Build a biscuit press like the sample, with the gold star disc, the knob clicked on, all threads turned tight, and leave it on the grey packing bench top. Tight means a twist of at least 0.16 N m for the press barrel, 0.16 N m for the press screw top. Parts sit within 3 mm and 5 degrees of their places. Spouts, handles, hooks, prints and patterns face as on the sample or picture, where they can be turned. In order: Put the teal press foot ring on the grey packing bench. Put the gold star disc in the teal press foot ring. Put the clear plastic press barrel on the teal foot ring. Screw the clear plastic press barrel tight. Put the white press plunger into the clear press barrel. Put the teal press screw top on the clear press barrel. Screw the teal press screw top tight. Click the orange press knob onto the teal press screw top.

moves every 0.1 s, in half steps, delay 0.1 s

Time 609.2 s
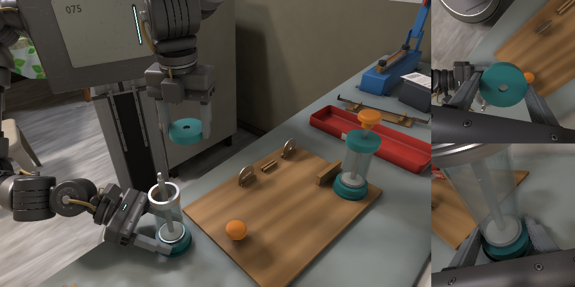C535 R471631353591539484483500402067e352619389 L477581368500600500598500483068e517497413

L455504411497458499500e405510457
L467510433497468499500e422504470
L478516453499480498500e444506481
L490524474500490500500
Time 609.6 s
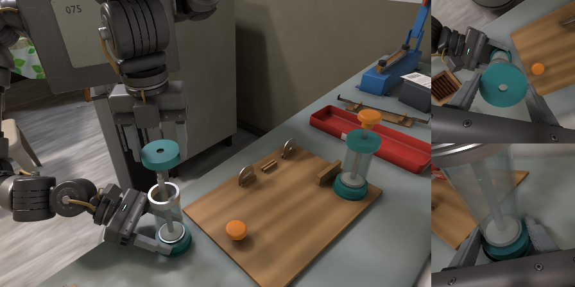C535 R471631353591539484483500402067e352619389 L469583354500600500600500505068e501499406

L498528488
L501520497498498501500
hold
L501500502
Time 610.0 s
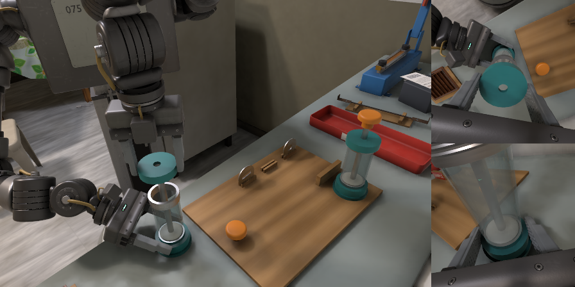C535 R471631353591539484483500402067e352619389 L468587353500600500600500507068e501502405

hold
hold
L501510502
L501520502
L501532502
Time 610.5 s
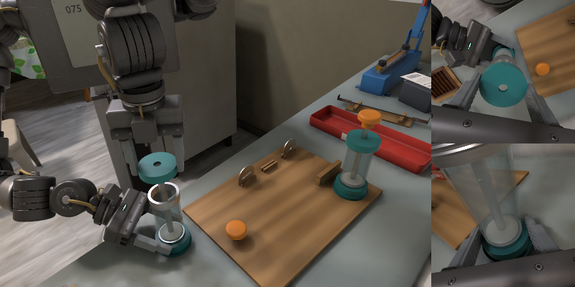C535 R471631353591539484483500402067e352619389 L468588353500600500600500507068e501503404

L500536500
L500540500
L500540500
L500534500
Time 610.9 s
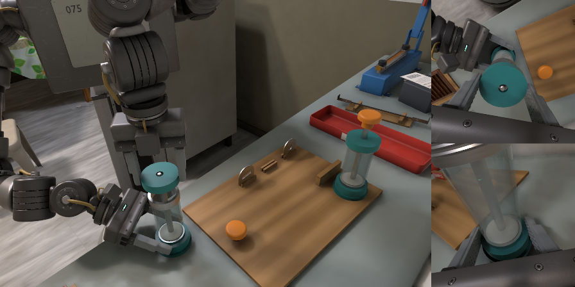C535 R471631353591539484483500402067e352619389 L468594353500600500600500507068e502508403

L501530502
L500522500
L500516500
L500508500
